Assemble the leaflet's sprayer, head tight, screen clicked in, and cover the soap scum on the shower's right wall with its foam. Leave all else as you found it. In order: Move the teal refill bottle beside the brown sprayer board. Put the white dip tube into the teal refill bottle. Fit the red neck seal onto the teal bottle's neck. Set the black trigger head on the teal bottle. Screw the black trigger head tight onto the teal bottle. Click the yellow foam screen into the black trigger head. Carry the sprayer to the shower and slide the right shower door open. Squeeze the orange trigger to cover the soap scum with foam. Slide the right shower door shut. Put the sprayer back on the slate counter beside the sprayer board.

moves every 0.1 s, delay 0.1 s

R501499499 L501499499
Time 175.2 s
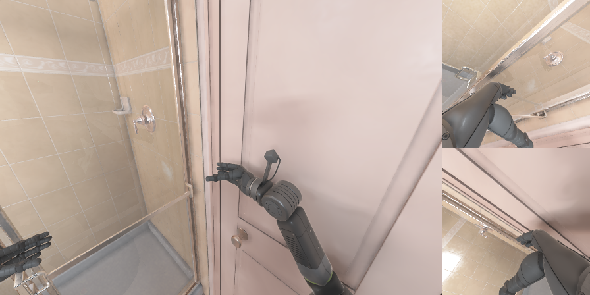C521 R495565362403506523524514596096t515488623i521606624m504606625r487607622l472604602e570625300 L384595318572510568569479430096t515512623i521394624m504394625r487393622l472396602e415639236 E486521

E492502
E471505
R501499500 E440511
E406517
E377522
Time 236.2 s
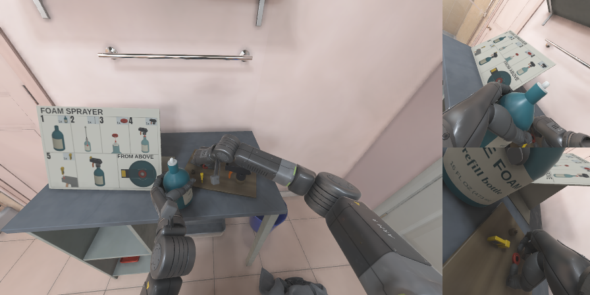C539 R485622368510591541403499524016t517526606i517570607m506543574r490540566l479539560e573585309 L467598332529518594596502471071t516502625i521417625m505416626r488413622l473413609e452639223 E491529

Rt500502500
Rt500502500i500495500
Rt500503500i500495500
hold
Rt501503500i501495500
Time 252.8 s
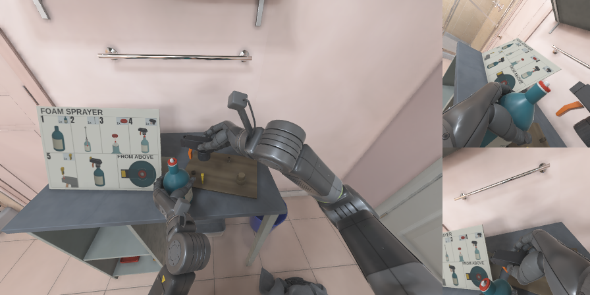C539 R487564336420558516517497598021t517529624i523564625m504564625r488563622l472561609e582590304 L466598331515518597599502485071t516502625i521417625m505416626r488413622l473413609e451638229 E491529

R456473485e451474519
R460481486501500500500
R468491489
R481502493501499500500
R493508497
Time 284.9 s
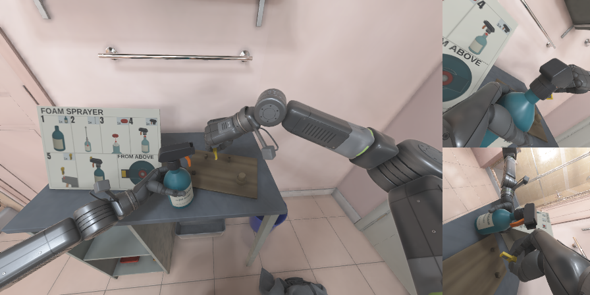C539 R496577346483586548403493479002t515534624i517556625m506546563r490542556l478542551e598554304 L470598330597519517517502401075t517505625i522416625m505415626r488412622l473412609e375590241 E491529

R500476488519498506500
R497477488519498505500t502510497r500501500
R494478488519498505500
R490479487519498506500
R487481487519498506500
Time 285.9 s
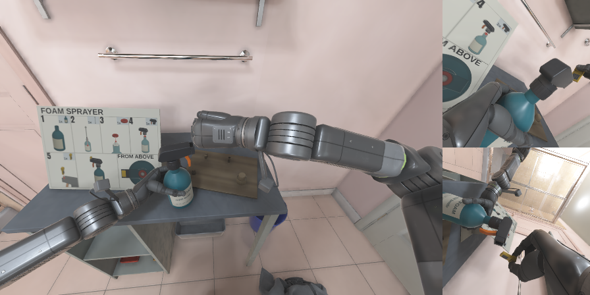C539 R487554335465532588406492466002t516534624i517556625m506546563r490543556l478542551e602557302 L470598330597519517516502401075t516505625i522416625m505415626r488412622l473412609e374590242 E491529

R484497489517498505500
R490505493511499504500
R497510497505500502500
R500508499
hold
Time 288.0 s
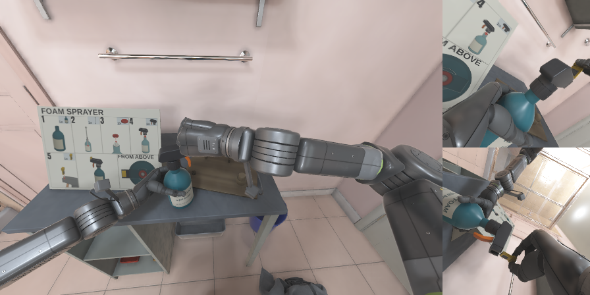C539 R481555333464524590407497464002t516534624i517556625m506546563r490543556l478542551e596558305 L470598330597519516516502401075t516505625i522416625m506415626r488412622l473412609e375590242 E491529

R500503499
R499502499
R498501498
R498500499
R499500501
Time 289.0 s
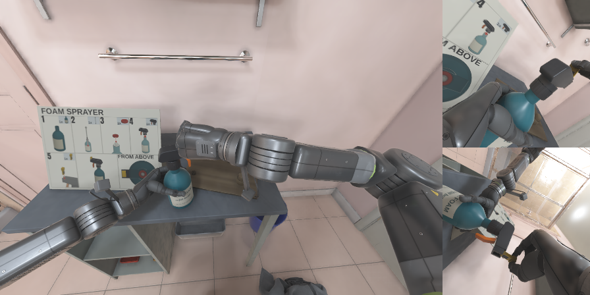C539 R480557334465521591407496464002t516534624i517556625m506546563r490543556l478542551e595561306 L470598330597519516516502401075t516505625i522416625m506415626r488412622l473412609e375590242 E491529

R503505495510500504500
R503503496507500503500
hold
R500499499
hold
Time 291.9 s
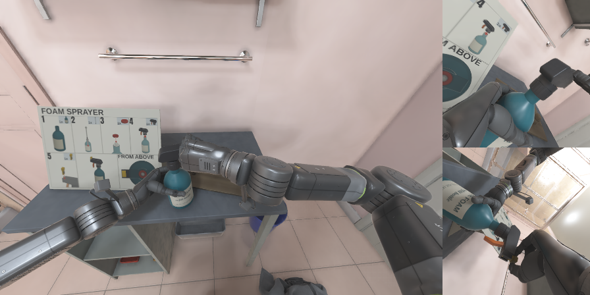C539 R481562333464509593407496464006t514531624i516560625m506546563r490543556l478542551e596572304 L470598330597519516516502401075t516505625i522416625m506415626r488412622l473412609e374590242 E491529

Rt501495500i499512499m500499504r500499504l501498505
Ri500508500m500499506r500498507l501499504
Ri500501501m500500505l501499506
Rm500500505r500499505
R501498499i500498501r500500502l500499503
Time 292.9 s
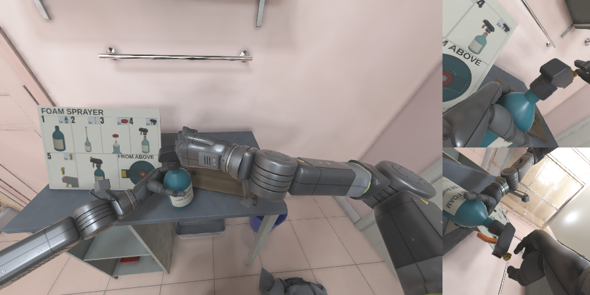C539 R481556332464509593407496464016t515525624i515569626m507544574r490540566l478539559e596569304 L470598330597519516516502401075t516505625i522416625m506415626r488412622l473412609e374590242 E491529

R508476481
R508482482e505484499
R506489487e504487499
R503495494
hold
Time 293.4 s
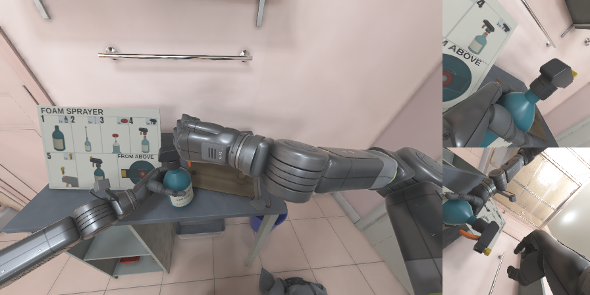C539 R484547324464509593407496464016t515525624i515569626m507544574r490540566l478539559e597559304 L470598330597519516516502401075t516505625i522416625m506415626r488412622l473412609e374589242 E491529

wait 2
Rt500498501i500502500m500500501
Rt500491502i501511501m499500511r500499505l501500502
Rt500478502i501520501m498509532r499502527l501498514
Rt500470499i502529499m496538546r497527550l499510538
Rt500473497i505524498m497559536r497561547l495542545
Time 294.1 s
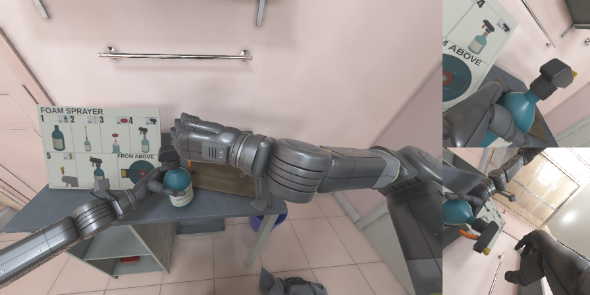C539 R484546324464509593407496464042t515510626i516586627m505547599r490539585l480536570e598558304 L470598330597519516516502401075t516505625i522416625m506415626r488412622l473412609e374589242 E491529

Ri505515497m500550516r499559525l492564525
Rm501524501r500533504l492552503
Rm501509499r500514498l498526493
Rr500507499
R502498500t500505501i500494501m500493500r500496499l502491504 L500503499
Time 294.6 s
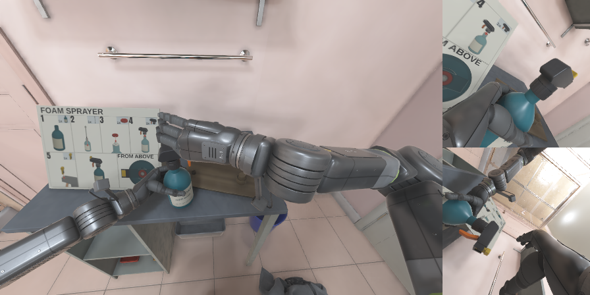C539 R484546324464509593407496464096t515488623i521605624m504605625r487604622l471602603e598558304 L470598330597519516516502401075t516505625i522416625m506415626r488412622l473412609e374589242 E491529

R506494502t500510501i500488501m500487500r500489500l501489505 L500501499
R513487505t500514501i500490500m500487500r500489500l500489504 L500499499
R522480509500500501500t500513500i500494498m500487500r500489500l500489501 L500496499
R529477512498501503500t500512500i500493499m500488500r500489500l500488500 L500491499
R533478513495502507500t500512500i500488500m500488500r500488500l500497500 L500485499
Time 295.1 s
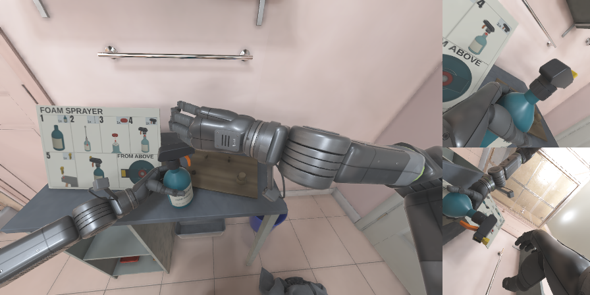C539 R490541327464509593407496464070t515505624i521591625m504588625r488589622l473583609e603555300 L470597330597520516517501401075t515505624i521416625m505415626r488412622l473412609e374589241 E491529

R531485512492503511500t500511500i500487500m500494500r500489500l500497500 L501480498
R526494509490504514500t500503500i500495500m500495500r500495500 L502479497501499500500t499462501m500514497r502505500l502508502
R520501508489505515500t500503500i500495500m500496500r500496500 L505478496500498500500
R516505506489505515500t501500500i500499500m500500501r500498500 L509479495500496500500
R514506506489505515500t501506499i500496500m500500501 L513483493500494500500
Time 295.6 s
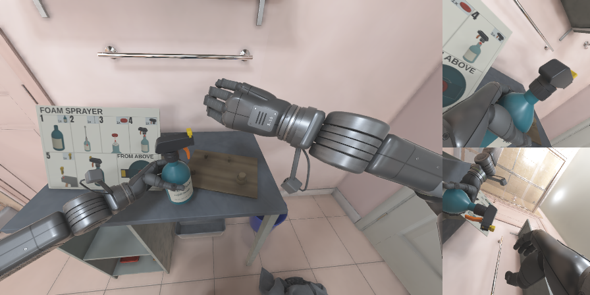C539 R504537333467517593408470473047t515515624i521578625m504577625r488577622l473578609e615558290 L471588329596519518519501402075t514505624i521416625m504415626r488411622l472412609e373587242 E491529

R514506505489505515500t500499500i501500500 L516489491500492500500l502507501
R514505505489505514500t500504500i500497500m500497499 L517492491500491500500
R515506505489505514500t499500500i500499500m500498499 L517494491500491500500
R515506506489505515500t500501500 L517496491500491500500e523527507
R514506506489505515500i500501500 L518497491500491500500t500462501r500504500e525527508
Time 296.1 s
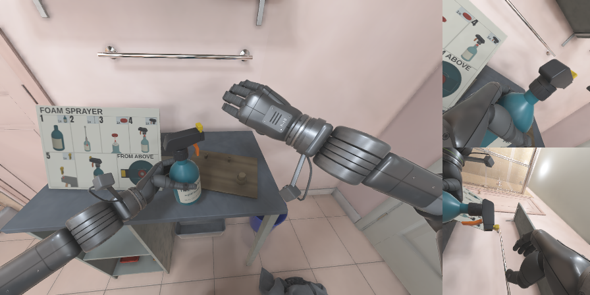C539 R511541336469528591418443490042t515518624i521575625m504575625r488576622l473578609e618567286 L479584326593519533533501406075t514505624i521416625m504415626r489412622l472412609e382601244 E491529

R514505505489505515500 L518497490501491500500e527526509
R514506505489505515500 L518497490500491500500e529525510
R514506506489505515500 L518497491500491500500e531524511
R514506506489505514500 L518496491500491500500e534522511
R514506506489505514500 L518498490500491500500e535521511
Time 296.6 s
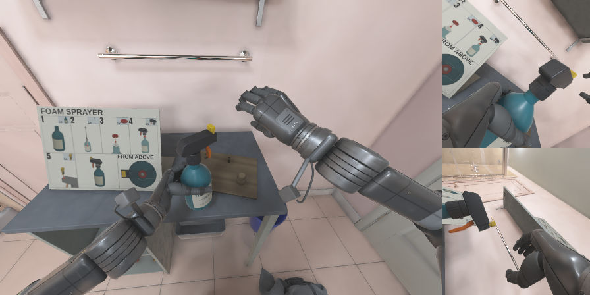C539 R518545340468538587437423510042t515518624i521576625m504575625r488576622l473578609e620576281 L488584323586519548548501412075t514505624i521416625m504415626r488411622l472412609e396615248 E491529

R514505506489505515500 L517496490500491500500
R514506506489505515500e504508492 L516497491500491500500
R514506505489505514500e504506491 L515496492500492500500t501462501l503507501
R514506505489505514500 L514497493500493500500
R513505505489505515500 L510497494500495500500
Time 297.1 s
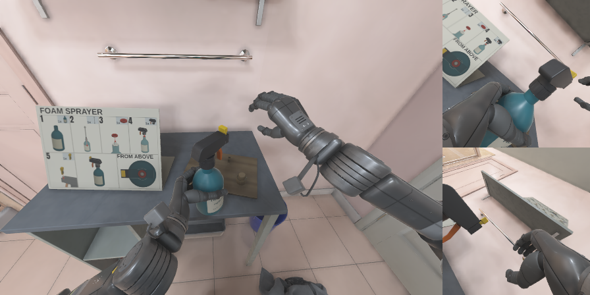C539 R526549343464546581460414531042t515518624i521576625m504575625r488576622l473578609e622580276 L496583319577519561562501421075t514505624i521416625m504415626r488411622l472412609e414624253 E491529

R511505505491504513500 L507498495500496500500
R508503504493503509500 L504498496500497500500
R504501501496502505500 L503498497
R501500499 L501498498
hold
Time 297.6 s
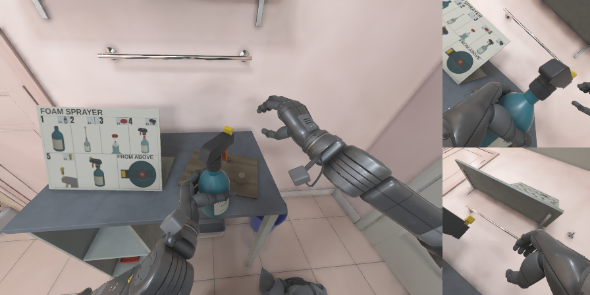C539 R531551345460550577478413544042t515518624i521576625m504575625r488576622l473578609e622584274 L499583318574519565566501425075t515505624i521416625m504415626r488412622l472412609e423627254 E491529

R499498499
hold
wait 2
R498499498 L498498499
hold
hold
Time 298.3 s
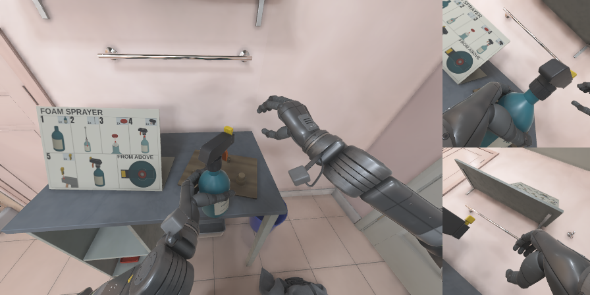C539 R531551345461550577477413544042t515518624i521576625m504575625r488576622l473578609e622584274 L499583318574519565566501425075t515505624i521416625m504415626r488412622l472412609e423627254 E491529

hold
B500501501
B498506507
L499498498 B494517519
B490530533
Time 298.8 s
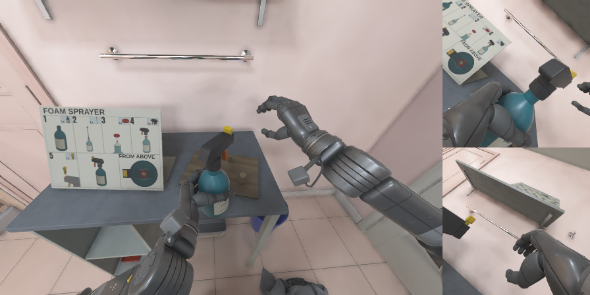C539 R530551345460550577478413544042t515518624i521576625m504575625r488576622l473578609e622584273 L498583318574519565566501425075t515505624i521416625m504415626r488412622l472412609e423627254 E491529

B486541545
B482550555
R498498498 B479557563
B478560567
B477560568
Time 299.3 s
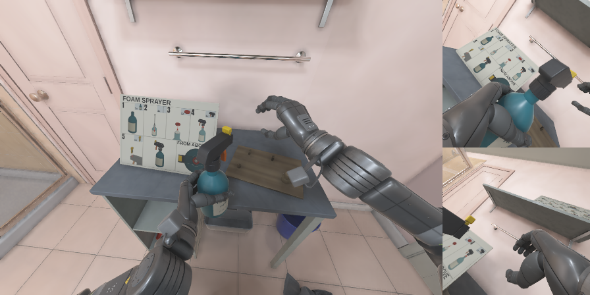C539 R530551345460550577477413544042t515518624i521576625m504575625r488576622l473578609e626584272 L498583317574519565566500425075t515505624i521416625m504415626r488412622l472412609e427627256 E491529

B477559567
B479556563
B482550556
B486541546
B490530534
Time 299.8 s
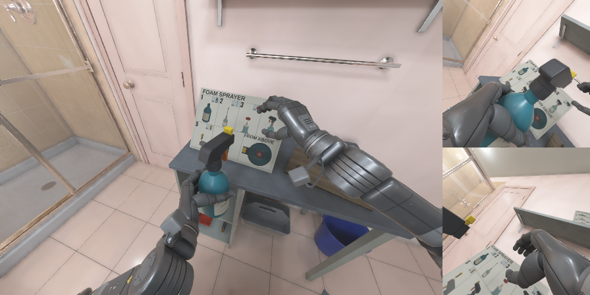C539 R531551345461550577477413544042t515518624i521576625m504575625r488576622l473578609e626584273 L499583318574518565566500425075t515505624i521416625m504415626r488412622l472412609e427627257 E491529

B494518520
B498507508
B504502502
B510505504
B516510508
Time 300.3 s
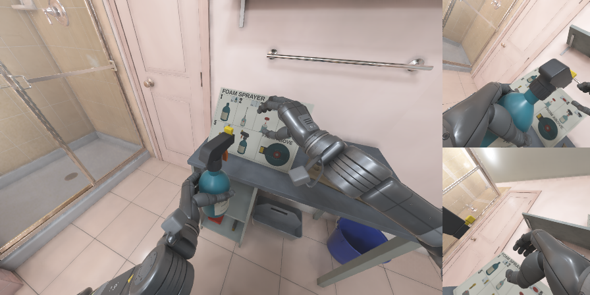C538 R531551345461550577478413544042t515518624i521576625m504575625r488576622l473578609e622584274 L499583318574519565566501425075t515505624i521416625m504415626r488412622l472413609e423627254 E491529

B522515512
B528520515
B534524518
B539526520
B543529522
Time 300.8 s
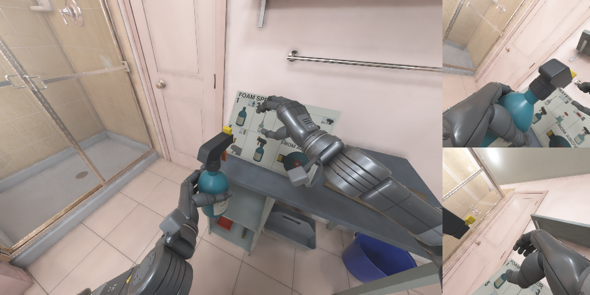C539 R530551345460550577477413544042t515518624i521576625m504575625r488576622l473578609e623584272 L498583318574519565566501425075t515505624i521416625m504415626r488412622l472413609e424627253 E491529

B547532525
B550535527
B554537529
B557539530
B558540531
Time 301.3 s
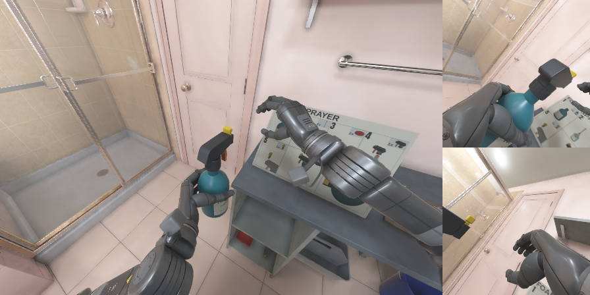C539 R530551345460550577477413544042t515518624i521576625m504575625r488576622l473578609e624584270 L498583318574519565566501425075t515505624i521416625m504415626r488412622l472413609e425627252 E491529

B559541531
B561542532
B561543532
B561543533
B559541532
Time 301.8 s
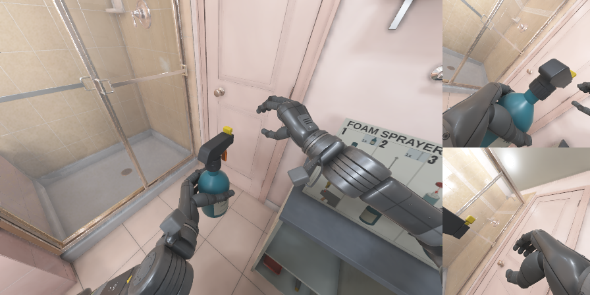C539 R530551345461550577477413544042t515518624i521576625m504575625r488576622l473578609e625584269 L499583318574519565566500425075t515505624i521416625m504415626r488412622l472413609e426627252 E491529

Lt501462501i499524497r499504500 B558540531
B556539529
B554537528
B550534527
B546532525
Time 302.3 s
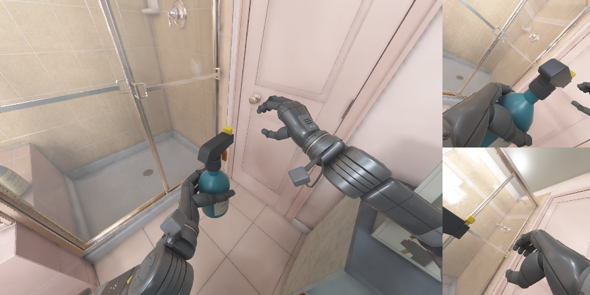C539 R530551345461550577477413544042t515518624i521576625m504575625r488576622l473578609e625584270 L499583317574519565566500425075t515505625i521416625m504415626r487412622l472413609e426627252 E491529

B542529522
B538525519
B532521517
B527518514
B521514511
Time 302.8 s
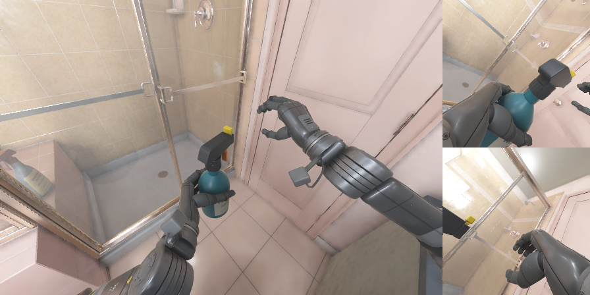C539 R531551345461550577477413544042t515518624i521576625m504575625r488576622l473578609e624584271 L499583317574519565566500425075t515505625i521416625m504415626r487412622l472413609e425627252 E491529

B515510508
B509506505
hold
Lt499462501r501504500 B506499499
B514497498
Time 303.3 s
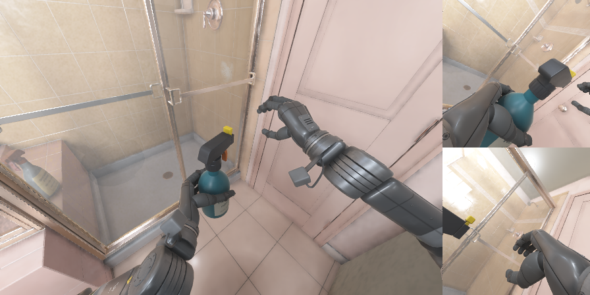C539 R531551345461550577477413544042t515518624i521576625m504575625r488576622l473578609e622584273 L499583317574519565566501425075t515505625i521416625m504415626r487412622l472413609e424627254 E491529

B525496497
B535495495
B543493494
B550492493
B556491493
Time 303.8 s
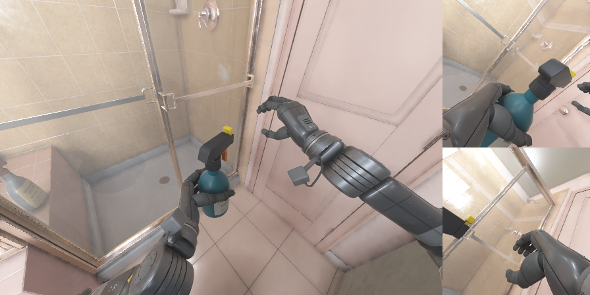C539 R530551345461550577477413544042t515518624i521576625m504575625r488576622l473578609e622584272 L499583318574519565566501425075t515505625i521416625m504415626r487412622l472413609e423627252 E491529

B561491492
B563490492
B566489492
B567489491
B567489491
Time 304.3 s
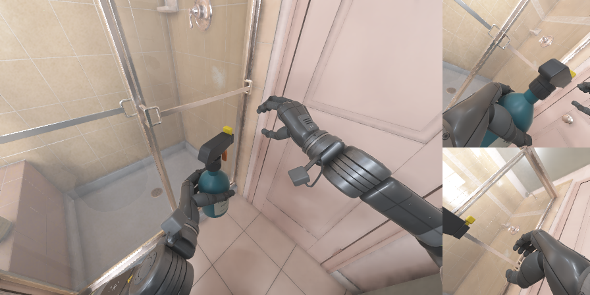C539 R530551345461550577477413544042t515518624i521576625m504575625r488576622l473578609e622584271 L499583318574519565566501425075t515505625i521416625m504415626r487412622l472413609e423627250 E491529

B564490491
B562490492
B556491493
B550492494
B543493494
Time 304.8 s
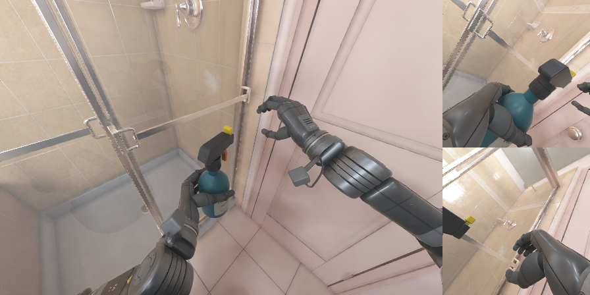C539 R530551345461550577477413545042t515518624i521576625m504575625r488576622l473578609e622584270 L499583317574519565566500425075t515505625i521416625m504415626r487412622l472413609e423627250 E491529

B536494495
B526496497
B517498498
B507499499
hold
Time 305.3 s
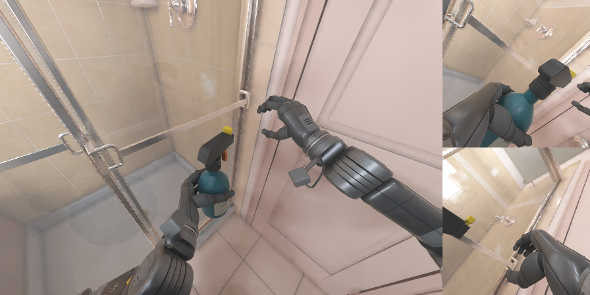C539 R530551344460550577477413544042t515518624i521576625m504575625r488576622l473578609e622583272 L499583317574519565566500425075t515505625i521416625m504415626r487412622l472413609e423627252 E491529

hold
hold
hold
hold
hold
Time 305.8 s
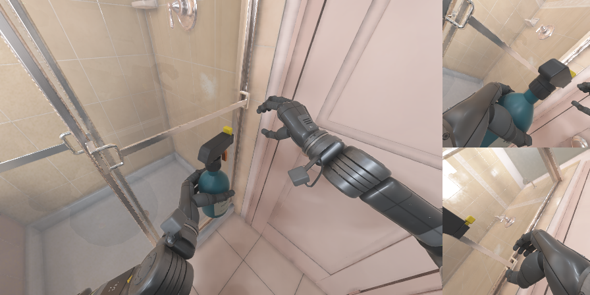C539 R530551345461550577477413544042t515518624i521576625m504575625r488576622l473578609e622584274 L499583318574519565566500425075t515505625i521416625m504415626r487412622l472413609e423627254 E491529

hold
R497499503500499500500 L497502497
R494501511500498500500 L495508497
R489503523500496500500 L490518495500499500500
R485504533500494500500 L486525494500498500500e479505473
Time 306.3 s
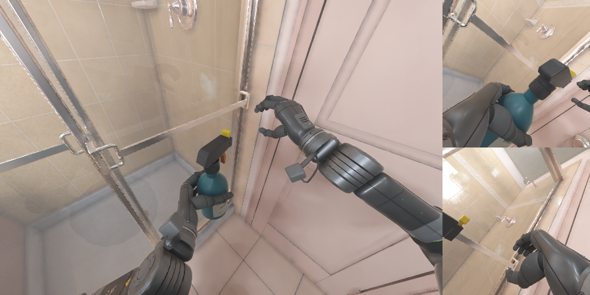C539 R529552349459550576477413544042t515518624i521576625m504575625r488576622l473578609e620585275 L498586317574519565566501425075t515505625i521416625m504415626r487412622l472413609e421628252 E491529

R482505542500492500500 L481534492500497500500t498462501l503507501e473503465
R480506548500492500500 L479540491500497500500e470501460
R479507551501491500500 L478544489500497501500e470498457
R479507550501491500500 L478544489500497501500e473496459
R480508543501493500500 L477544489500497500500e477494462
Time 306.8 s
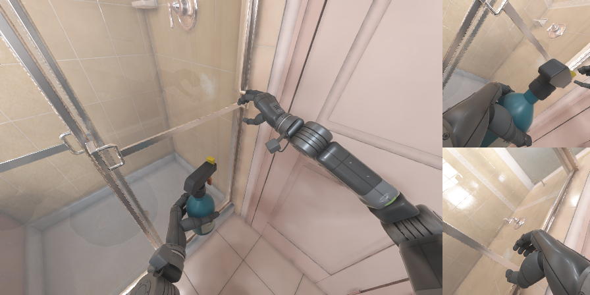C539 R519556372448550569470413540042t515518624i521576625m504575625r488576622l473578609e611586287 L488606313570519569570501428075t515505624i521416625m504415626r487412622l472413609e408629233 E491529

R481510536500496500500 L478543490500497500500e481493466
R482512528500498500500 L480537491e485493473
R484511521 L484530492500498500500e490494480
R487511515 L489521494e494496488
R491506510 L493511496
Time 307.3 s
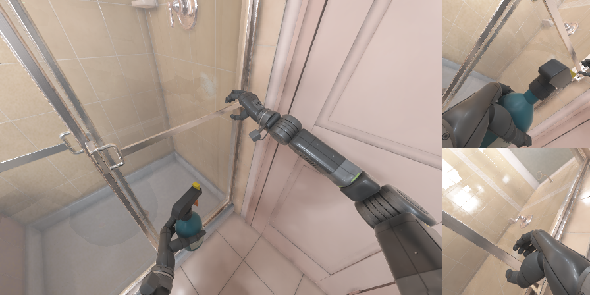C539 R509562388444550566468414538042t515518624i521576625m504575625r488576622l473578609e601582297 L478626309567519571573501431075t514505624i521416625m504415626r487412622l472413609e400625217 E491529

R496503504 L496504498500499501500
R499500500 L499500499
hold
hold
hold
hold
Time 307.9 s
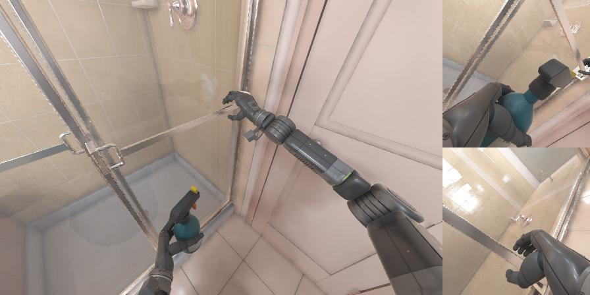C539 R508564390445550566468413538042t515518624i521576625m504575625r488576622l473578609e598583299 L477629309567519572573502432075t514505624i521416625m504415626r487412622l472413609e399625215 E491529

R500498499
L500497499
R501498499
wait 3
Rt500505500i500495500m500496500r500495500l500496500
hold
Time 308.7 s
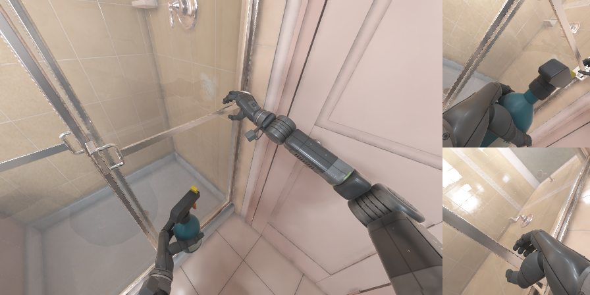C539 R508563390445550566468413538042t515518624i521576625m504575625r488576622l473578609e598583299 L477628309567519572573502432075t514505624i521416625m504415626r487412622l472413609e399625215 E491529

Ri500495500m500496500r500495500l500496500
Rt500504500i500495500m500496500r500495500l500496500
Rt500504500i500495500m500496500r500494500l500495500
Rt500504500i500495500m500496500r500494500l500495500
Rt500504500i500495500m500496500r500494500l500495500
